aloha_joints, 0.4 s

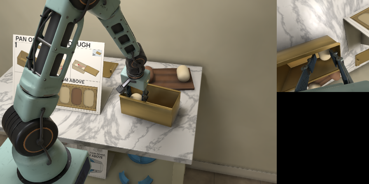R joints 37 27 11 124 32 17 -46, 476 -154 948, 34 10 -94, 17 97 17, 56. Torso joints 416. Base. Camera -365 -389 1684, 75 20 -63, 23 -97 -3
[0.652, 0.474, 0.200, 2.157, 0.566, 0.300, -0.808, 0.40, 0.416, 0.000, 0.000, 0.000]

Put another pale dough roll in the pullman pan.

[0.581, 0.365, 0.083, 2.022, 0.441, 0.545, -0.669, 0.50, 0.416, 0.000, 0.000, 0.000]
